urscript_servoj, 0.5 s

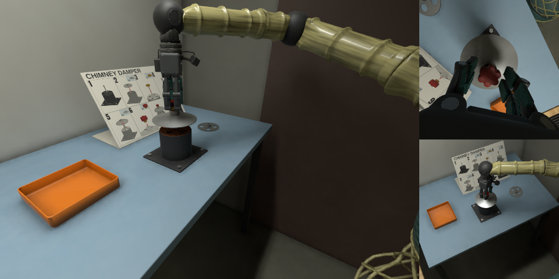R joints 115 49 70 93 107 89 -151, 791 -295 199, -1 1 -100, -22 98 1, 56. Torso joints 559. Camera 570 289 375, 15 -88 -45, -98 -18 3
servoj([2.0100, 0.8479, 1.2235, 1.6281, 1.8631, 1.5467, -2.6388])
rq_move(127)
set_torso([0.559])

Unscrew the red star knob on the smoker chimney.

servoj([2.0747, 0.8287, 1.1289, 1.6296, 1.9038, 1.4999, -1.6512])
rq_move(128)
